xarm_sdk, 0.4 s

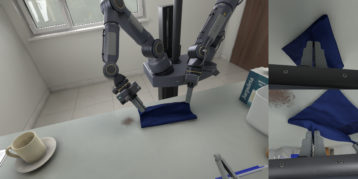R 430 -373 60, 49 47 -73, -70 72 -1, 4. L 437 -155 54, 37 -33 -87, 67 -55 50, 3. Camera 903 -453 497, -82 10 -56, 20 97 -12
right.set_servo_cartesian([430.0, -372.8, 59.5, -179.5, 43.2, -135.5])
right.set_gripper_position(28)
left.set_servo_cartesian([437.1, -155.1, 54.2, 150.3, 1.1, 50.1])
left.set_gripper_position(22)

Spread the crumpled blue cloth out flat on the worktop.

right.set_servo_cartesian([402.4, -375.1, 50.6, -179.7, 43.1, -135.9])
right.set_gripper_position(42)
left.set_servo_cartesian([423.4, -159.4, 46.3, 150.5, 1.1, 50.6])
left.set_gripper_position(36)
